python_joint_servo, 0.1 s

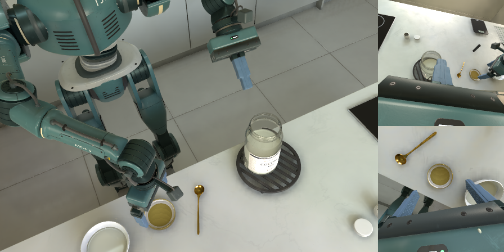R joints 97 0 -110 46 109 -81 -2, 587 -19 98, 0 0 -100, 71 -70 0, 110. L joints 114 73 -97 126 62 -63 54, 511 279 292, 81 -8 -58, -10 -99 -1, 0. Torso joints 455. Camera 991 -32 920, -56 18 -81, 42 90 -8
right.servo_j([1.685, -0.004, -1.916, 0.801, 1.895, -1.411, -0.031])
right.gripper.move(0.110)
left.servo_j([1.988, 1.280, -1.692, 2.198, 1.087, -1.105, 0.949])
left.gripper.move(0.000)
torso.move(0.455)

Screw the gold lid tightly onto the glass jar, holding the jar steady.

right.servo_j([1.686, -0.003, -1.916, 0.803, 1.894, -1.411, -0.030])
